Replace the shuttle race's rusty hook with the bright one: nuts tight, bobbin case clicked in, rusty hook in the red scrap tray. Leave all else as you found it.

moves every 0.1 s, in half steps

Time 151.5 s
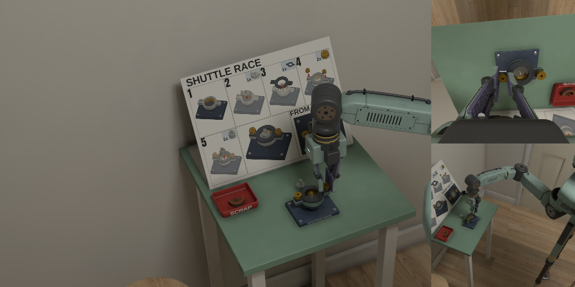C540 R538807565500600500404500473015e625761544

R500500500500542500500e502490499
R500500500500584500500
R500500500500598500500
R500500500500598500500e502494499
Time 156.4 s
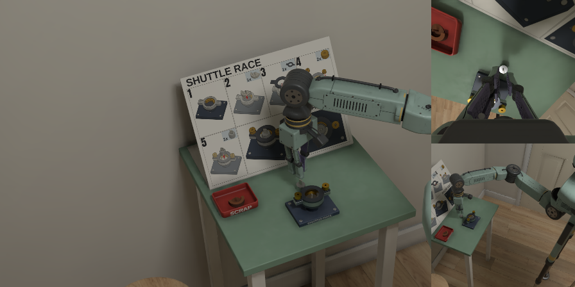C540 R523808582501600499571500571014e605755546

R498514501503482501500
R500504500
R500500500500500500500
hold
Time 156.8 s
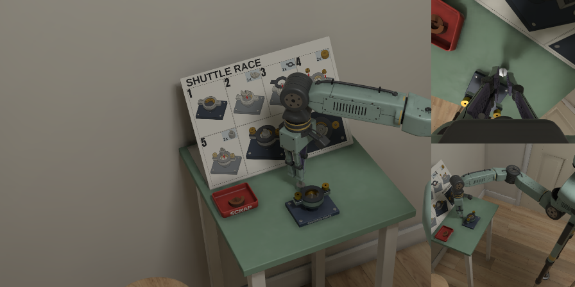C540 R523810582500600500565500576014e606757546

R500504500
R500518500e504504500
R500534500e503510501
R500536500e501514502
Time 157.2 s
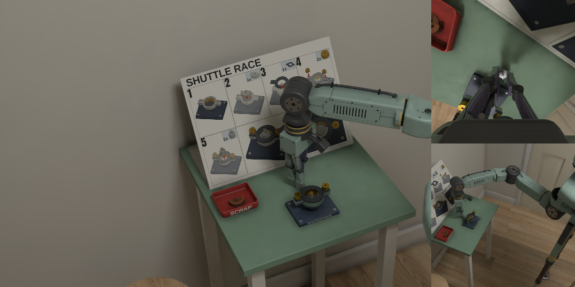C540 R523814582500600500565500576014e606758546

R500528500e503514501
R500516500
hold
R500500500500498500500
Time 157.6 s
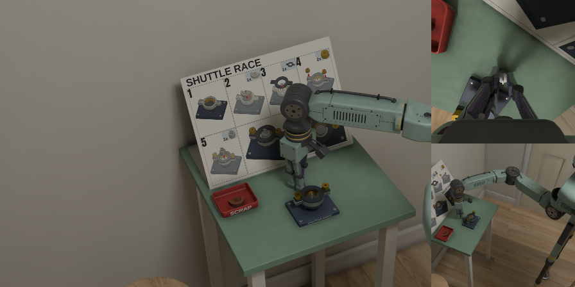C540 R523818582500600500565500576014e606760546

hold
hold
R500500500500500500493
R500500500500500500493
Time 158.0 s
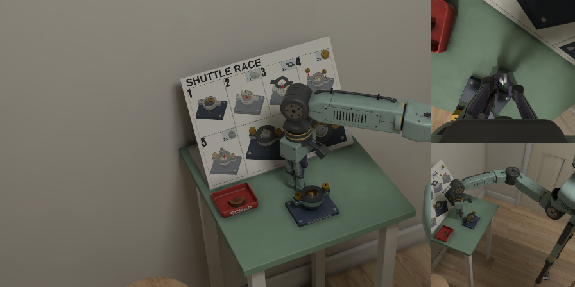C540 R523818582500600500564500577013e606760546

R500500500500500500493
R500500500500500500489
hold
hold
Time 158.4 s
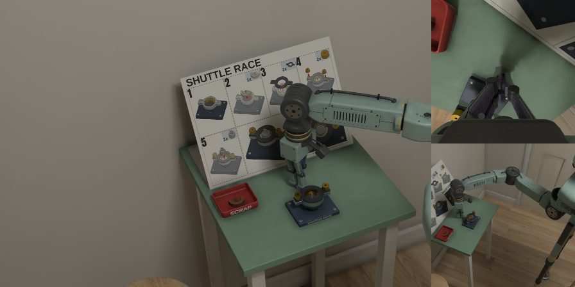C540 R523818582500600500564500577002e606760546

hold
hold
R500496500
R500484500500494500500
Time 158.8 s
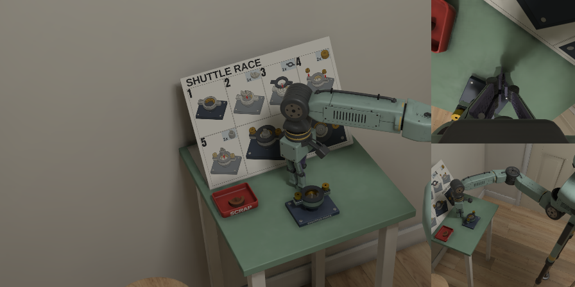C540 R523817582500600500564500577002e606760546

R501470497500484500500
R502450492500460500500
R503434482500438500500e507468496
R507432464500422500500e516466496
